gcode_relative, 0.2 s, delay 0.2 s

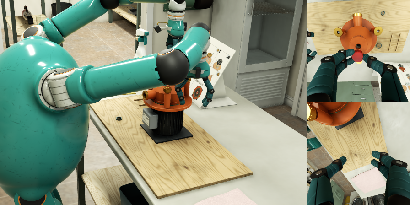R 461 -234 225, 0 -1 -100, 93 -36 0, 59, tips 0 -39 145, 12 38 147, -12 37 147. L 474 -45 315, 0 0 -100, 8 100 0, 17, tips 0 17 144, 12 -18 146, -12 -17 146. Base. Camera -228 -1359 813, 39 82 -42, 91 -42 4

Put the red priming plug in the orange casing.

T1 G91 G1 X0.0 Y0.0 Z0.0 A0.0 B0.0 C0.0 S60.0
T2 G91 G1 X0.5 Y0.8 Z-1.1 A0.0 B0.0 C0.0 S2.1
